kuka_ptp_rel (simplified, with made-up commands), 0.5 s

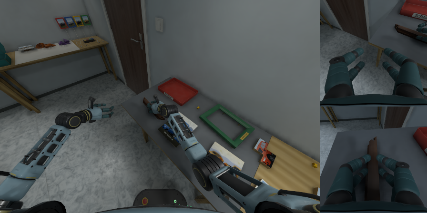R joints 26 -11 -22 67 18 -40 70, 642 62 35, 67 51 -54, 60 -80 0, 11, tips 19 -13 131, 19 14 131, -19 19 131, -19 -21 131. L joints -3 48 -1 107 56 -42 80, 562 325 91, 78 -28 -56, -34 -94 0, 43, tips 19 30 131, 19 -30 131, -19 -30 131, -19 30 131. Torso joints 693. Base. Head 0 48. Camera 132 2 592, 67 0 -74, 0 -100 0

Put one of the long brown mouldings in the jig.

R: GRIP(0.0)
R: SET_thumb({thumb_x 0.0, thumb_y 7.4, thumb_z 0.1})
R: SET_index({index_x 0.0, index_y -6.8, index_z 0.0})
R: SET_middle({middle_x 0.0, middle_y 1.3, middle_z 0.3})
L: GRIP(43.9)
